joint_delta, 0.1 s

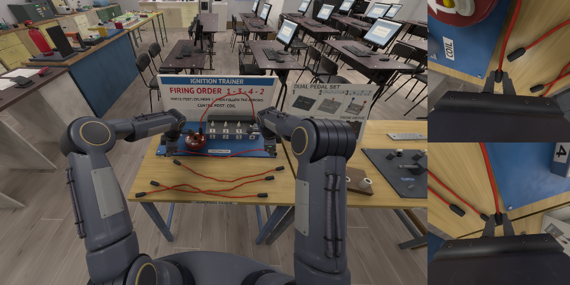R joints -18 52 -21 69 -25 64 117, 605 -231 876, 6 -31 -95, 98 -17 12, 16. L joints 12 48 25 77 -60 75 142, 569 276 859, 1 32 -95, -94 -32 -11, 16. Torso joints 452. Base. Head 5 45. Camera 56 7 1469, 70 6 -71, 8 -100 0

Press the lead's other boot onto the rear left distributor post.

R514456520506546481514484 L534455528522545449523484 B500500500
